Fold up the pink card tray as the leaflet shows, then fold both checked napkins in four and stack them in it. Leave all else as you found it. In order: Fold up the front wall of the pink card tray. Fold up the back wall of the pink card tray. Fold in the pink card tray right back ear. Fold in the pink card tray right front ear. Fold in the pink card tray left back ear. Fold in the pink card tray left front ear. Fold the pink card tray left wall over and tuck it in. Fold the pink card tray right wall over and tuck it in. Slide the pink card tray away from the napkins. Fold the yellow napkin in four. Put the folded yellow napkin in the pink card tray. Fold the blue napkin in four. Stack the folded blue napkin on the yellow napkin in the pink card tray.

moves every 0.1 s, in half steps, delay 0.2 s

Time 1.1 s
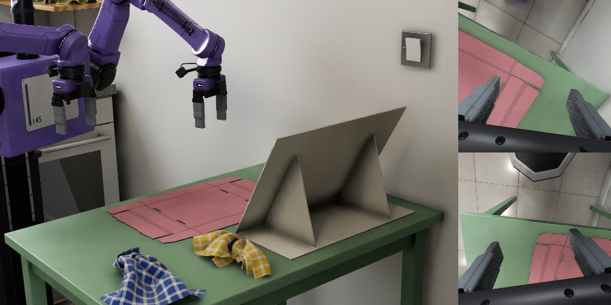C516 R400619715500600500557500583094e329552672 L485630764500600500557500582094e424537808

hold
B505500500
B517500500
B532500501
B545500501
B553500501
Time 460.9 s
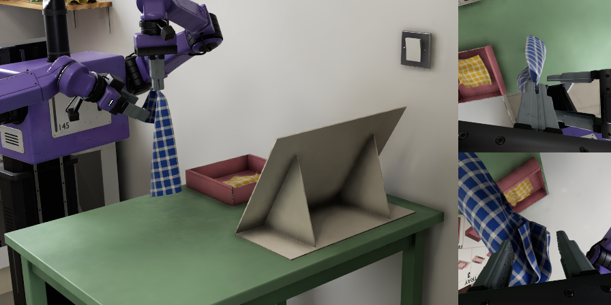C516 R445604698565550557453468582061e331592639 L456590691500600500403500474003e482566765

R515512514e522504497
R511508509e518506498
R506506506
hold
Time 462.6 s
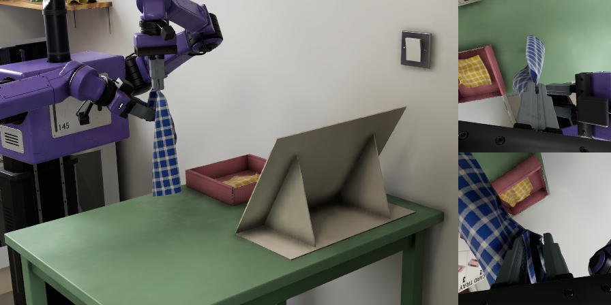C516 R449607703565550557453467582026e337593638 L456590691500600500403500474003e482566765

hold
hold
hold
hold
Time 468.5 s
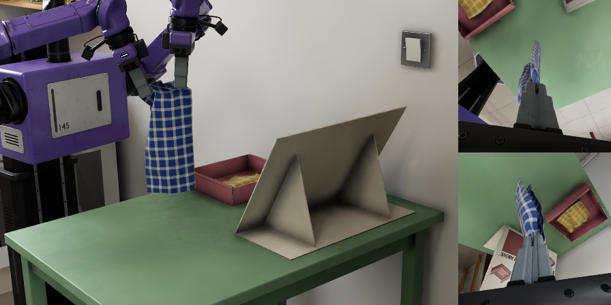C516 R450591684532594510495491599002e357559652 L470587683490600500496500400003e473557763

R507484496488508515500 L513500496
R506488498492504509500
Re511496507 L506502498
L504502499
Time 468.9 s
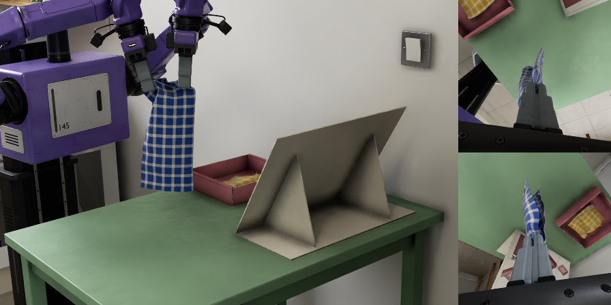C516 R452588682522598501501499600002e362554658 L472587682490600500497500400003e473558761

R497498499500500500500
hold
hold
hold
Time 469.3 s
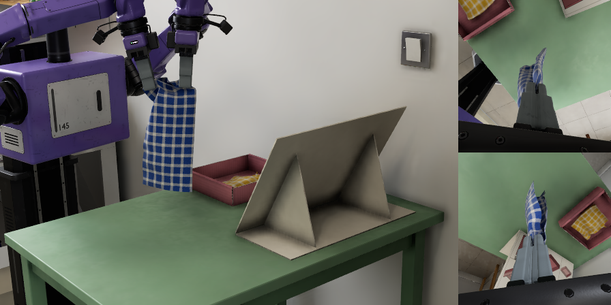C516 R452587682521598500502500600002e363554658 L472587681491600500497500400003e473558761

hold
hold
hold
hold
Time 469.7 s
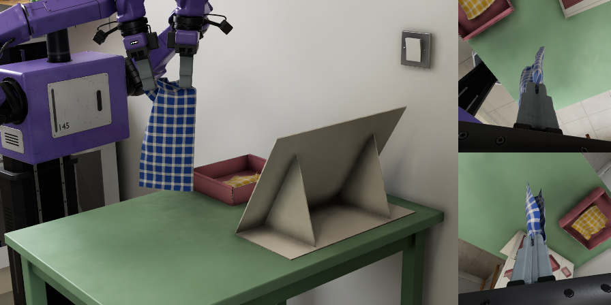C516 R452587682521598500502500600002e363554658 L473587681491600500497500400003e473558761

hold
hold
hold
hold
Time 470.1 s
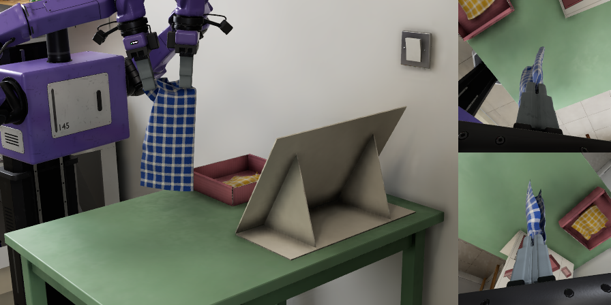C516 R452588682520598500502500600002e363554658 L473587681491600500497500400003e473558761

hold
hold
hold
hold
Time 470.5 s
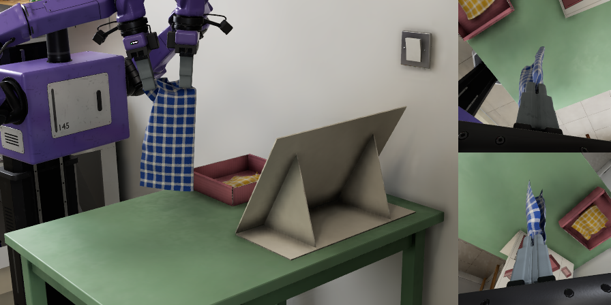C516 R452588682521598500502500600002e363554658 L473587681491600500497500400003e473558761

hold
hold
hold
hold
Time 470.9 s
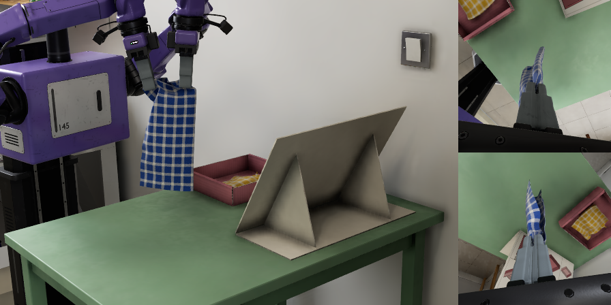C516 R452588682521598500502500600002e363554658 L473587681491600500497500400003e473558761

hold
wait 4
R498498501499500498500
R498498501499500496500
R498500501499500490500
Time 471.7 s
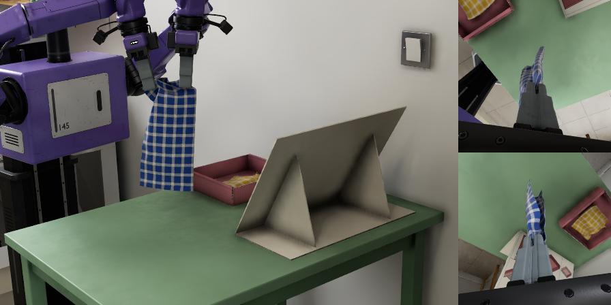C516 R452588682521598500502500600002e363554658 L473587681491600500497500400003e473558761

R499502503501500483500
R498504501501500477500
R496504501499500473500
R496502501499500473500
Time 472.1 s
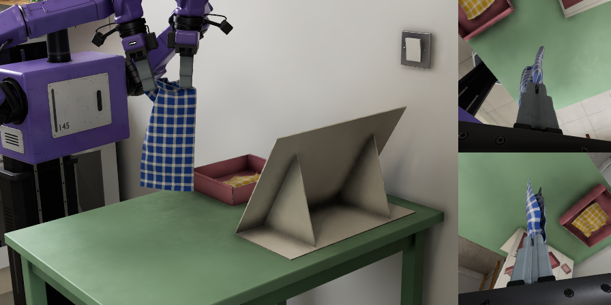C516 R453588682527596499502500600002e360555656 L473587682491600500497500400003e473558761

R496502501501498477500
R498500501501498483500
hold
R499498503501500496500
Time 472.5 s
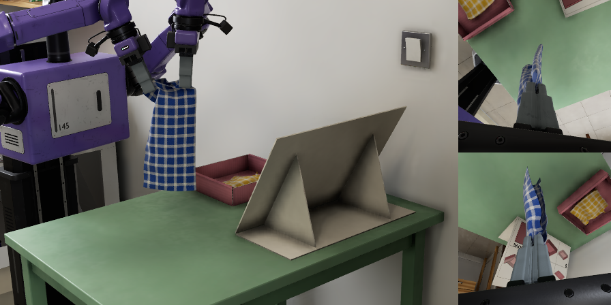C516 R452589682541591499502500600002e354558652 L472587681491600500497500400003e473558761

hold
hold
hold
hold
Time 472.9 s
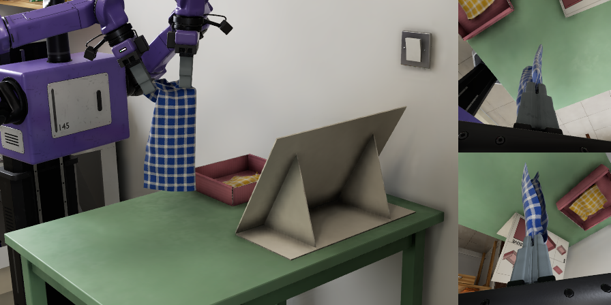C516 R452589682543590499502500600002e353559652 L472587681490600500497500400003e473558761

hold
hold
hold
hold
hold
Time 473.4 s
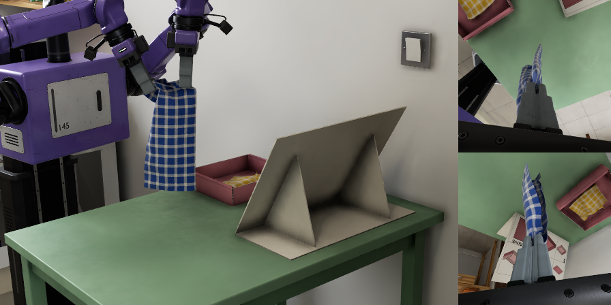C516 R452589682543590499502500600002e353559652 L472587681490600500497500400003e473558761

hold
R500490500e501504497 L504496501
R503484501 L504488501
R504478501 L504482501
R506480500 L504482501
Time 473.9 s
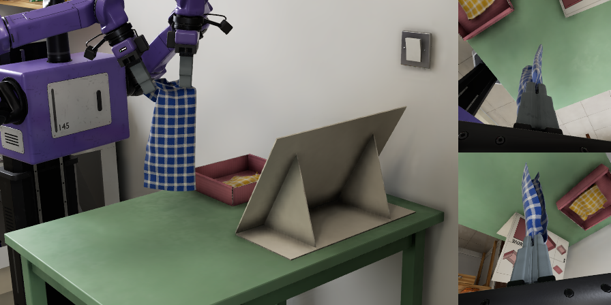C516 R453588682543590499502500600002e354559652 L473586681491600500497500400003e472558761

R504484501
hold
hold
L500500500
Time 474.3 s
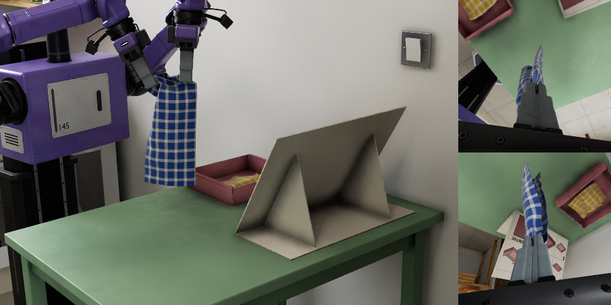C516 R454586682543590499502500600002e355558653 L473584682491600500498500400003e471557760

hold
hold
B500500503
B500500511
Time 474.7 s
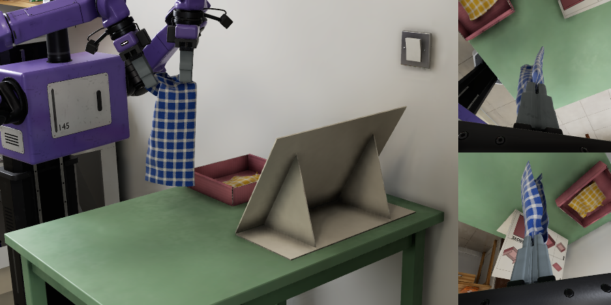C516 R454585682543590499502500600002e355558653 L473583681491600500497500400003e471557760

B500500524
R501500504 L505500503 B500500538
L506500504 B500500549
L506500504500498500500 B500500558
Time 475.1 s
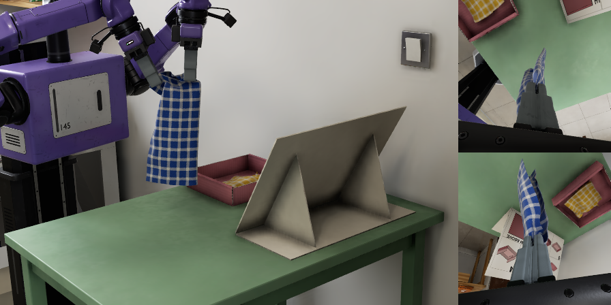C516 R459585687543590502496500600002e362558651 L478584688491600500504500400003e471557767

B500500566
R501498502 L501500502 B500500572
L501500504 B500500575
B500500576
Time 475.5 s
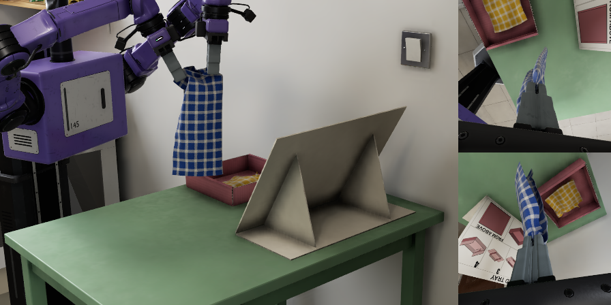C516 R473586705542590510477500597002e385558651 L492584710491600498524500403003e469557785

B500500576
B500500573
B500500567
L499500498 B500500560
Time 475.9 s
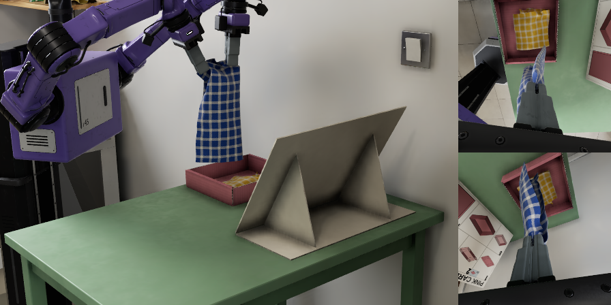C516 R485586729539590519455500589002e411558657 L502584738492600496545500411003e463557807

B500500551
B500500541
R497498497 L499500498 B500500529
L499500496 B500500516
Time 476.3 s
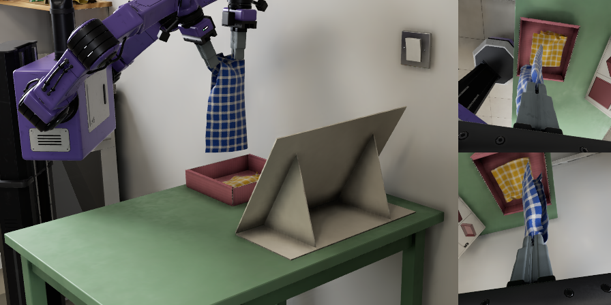C516 R489586749535590526441500581002e427558664 L505584760493600495559500420003e455557820

R498498494
L501500496
hold
hold
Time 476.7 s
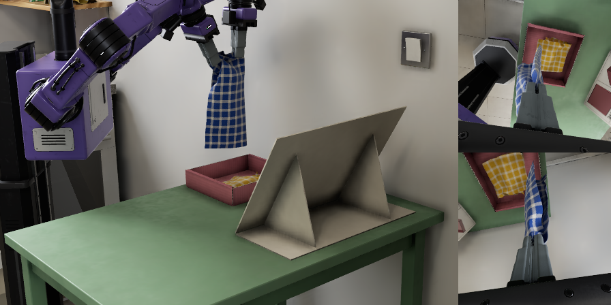C516 R489585750534590526439500579002e430558665 L505584762493600495561500421003e454557822

hold
hold
L500500500
hold
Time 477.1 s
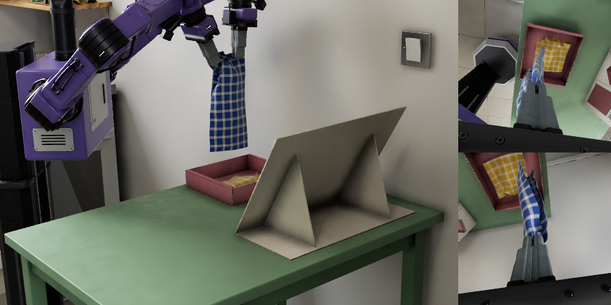C516 R489585750534590526439500580002e430558665 L505584762493600495561500420003e454557822

R500500500
hold
hold
hold
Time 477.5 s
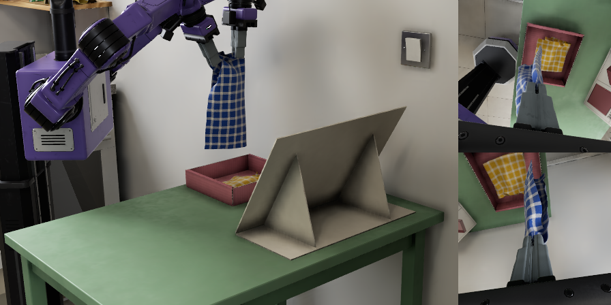C516 R490586750534590526439500580002e430558665 L505584762493600495561500421003e454557822

hold
hold
hold
hold
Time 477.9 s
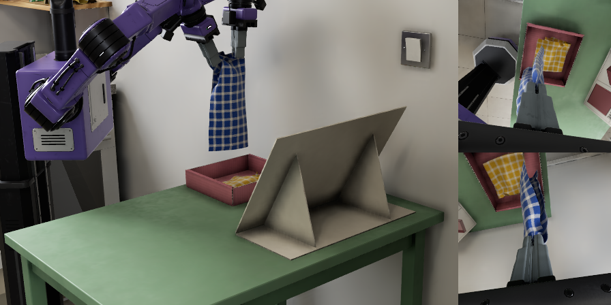C516 R490586750534590526439500580002e430558665 L505584761493600495561500420003e454557822

hold
hold
hold
hold
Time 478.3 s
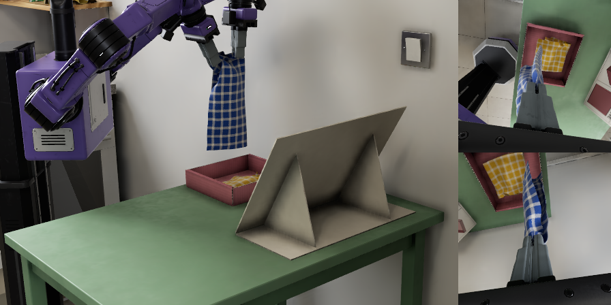C516 R490586750534590526439500580002e430558665 L505584762493600495561500420003e454557822

hold
hold
hold
hold
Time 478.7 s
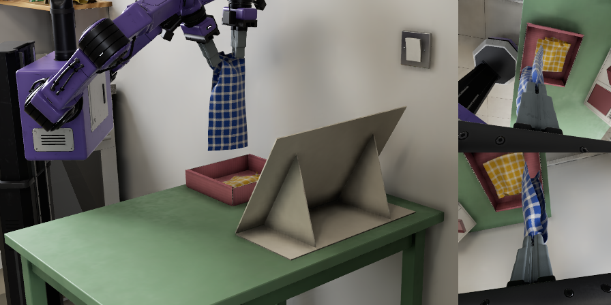C516 R490586750534590526439500580002e430558665 L505584762493600495561500421003e454557822

R500502500500498500500 L498504501
R500508500500496500500 L499508503500496500500
R500520500500492500500 L497520505500492500500
R502532499498488501500 L497532505500488500500
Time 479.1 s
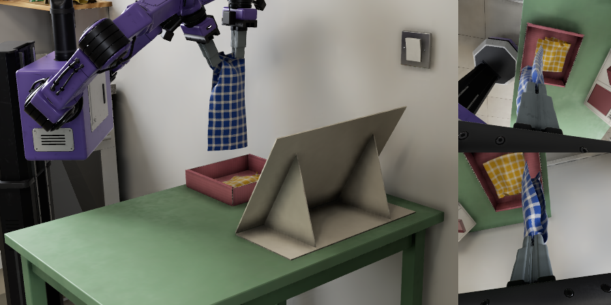C516 R490586750534590527439500579002e430558665 L505584762493600495561500421003e454557822

R502540499498484501500 L496542508500484500500
R504544499498482501500 L496546508500482500500
R502546499499482503500 L494548508500482500500
R501544497499482503500e515530489 L494548508500482500500
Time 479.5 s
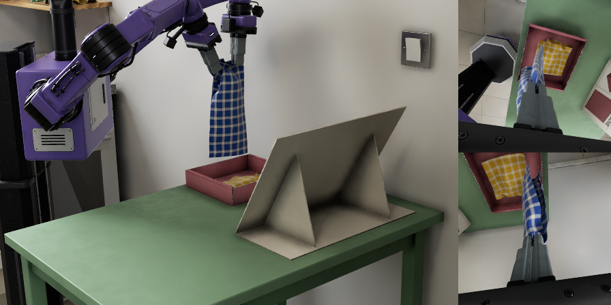C516 R490593750531591529432500573002e432561663 L504591763494600494568500427003e455558828

R501544497499482503500e515532489 L494546508500482500500
R502540499498484501500 L496542508499484498500
R502530499498488501500 L498532507499488498500
R502518499 L497518505
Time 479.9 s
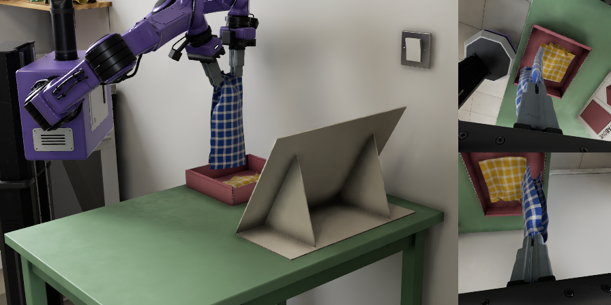C516 R490601750527591531425500566002e434567662 L503599764494600493575500434003e455559833

R500508500500496500500 L499508503500496500500
hold
hold
L500500500
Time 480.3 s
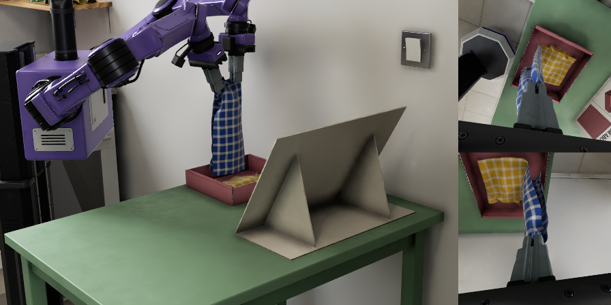C516 R491603750526591531422500563002e435568661 L503601765495600493577499437003e455559835

hold
hold
hold
hold
R499502498 L502502499
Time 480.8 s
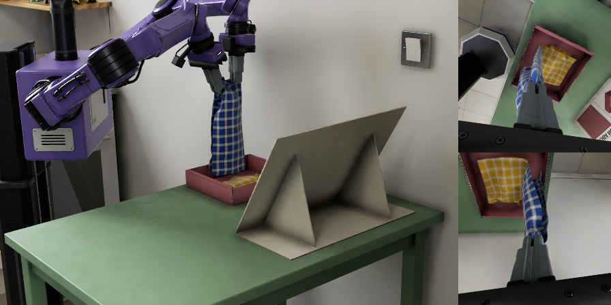C516 R491603750526591531422500563002e435568661 L503601765495600493577499437003e455559835

R503504495 L503504497
R505510490500502500500 L508510491500502500500
R509516484 L512516485
R513520481500504500500 L515522480500504500500
R514522479500504500500 L518524477500504500500
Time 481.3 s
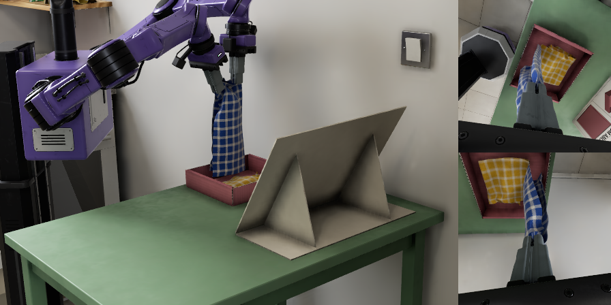C516 R492605748526591531423500564002e435569660 L504603763495600493577499436003e456560833

R514524479500506500500 L518524477500506500500e516522473
R513522481500508500500 L518524477501506497500e516524472
R513522481500508500500 L518524477499508498500e513522475
R513522481499508498500 L518524477499508498500e511520475
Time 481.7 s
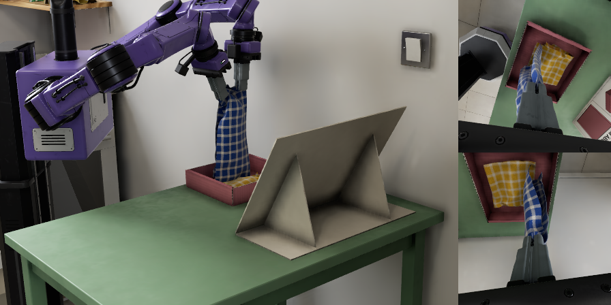C516 R494609745527591530425500566002e434571658 L507607759494600493575500434003e459564828

R515524480497506497500 L518524479497506497500
R513524481497506497500 L516526480499506496500
R513524481497506497500 L516526480496504495500
R512524479497506497500 L516526478496504495500
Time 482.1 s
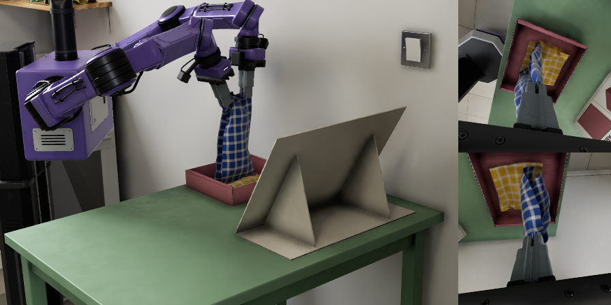C516 R497614741530591528428502570002e434572657 L510612755495600492571498430003e461567824

R514524479497504497500e499514492 L518524477496504495500
R514524479496504495500e499516490 L518524477496506495500
R515524480496504495500e499514492 L516524480
R513522483497506497500e500510494 L515524480497504497500
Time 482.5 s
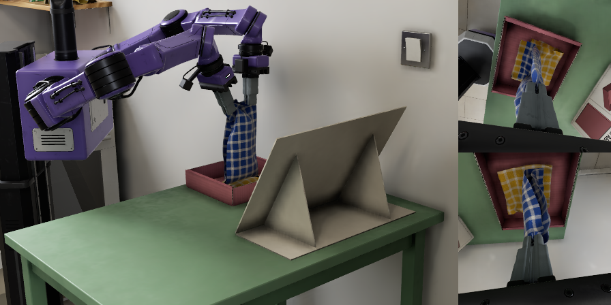C516 R499618738532591526430504571002e434575655 L513616751497599490570495428003e462570821

R508516487497504497500 L512516485
R504508492 L508510491499502496500
L503504497
hold
